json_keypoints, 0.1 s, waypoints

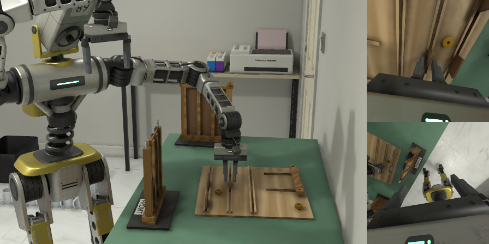R 340 31 489, 0 0 -100, 0 -100 0, 110. L 383 455 48, 0 0 -100, -66 -75 0, 20. Base. Camera 1604 -609 762, -78 55 -30, 58 81 -1
{"right": {"points": [339.7, 30.6, 608.9, 339.8, 95.7, 489.0, 339.8, -34.3, 488.9]}, "left": {"points": [382.5, 455.5, 168.2, 369.8, 440.2, 48.2, 395.9, 470.0, 48.2]}, "base": [0.0, 0.0, 0.000]}

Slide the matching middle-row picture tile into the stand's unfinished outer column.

{"right": {"points": [339.9, 30.5, 609.4, 340.0, 95.6, 489.5, 339.9, -34.4, 489.4]}, "left": {"points": [383.1, 455.2, 159.2, 369.8, 440.2, 39.3, 395.8, 470.0, 39.2]}, "base": [0.0, 0.0, -0.001]}
